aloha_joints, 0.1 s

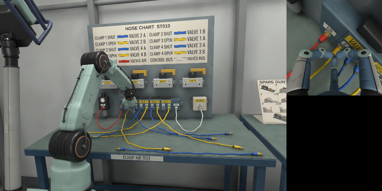R joints 15 19 95 60 26 14, 640 -77 94, 67 19 -72, 26 -97 -1, 8, tips 0 -12 131, 12 7 129, -8 4 132. Torso joints 151. Base. Camera -706 -402 463, 97 16 -19, 15 -99 -4
[0.256, 0.336, 1.656, 1.039, 0.460, 0.236, 0.05, 0.000, -0.012, 0.131, 0.012, 0.007, 0.129, -0.008, 0.004, 0.132, 0.151, 0.000, 0.000, 0.000]

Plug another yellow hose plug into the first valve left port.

[0.252, 0.362, 1.619, 1.026, 0.461, 0.256, 0.00, 0.000, -0.005, 0.128, 0.010, 0.006, 0.127, 0.002, -0.002, 0.125, 0.151, 0.000, 0.000, 0.000]
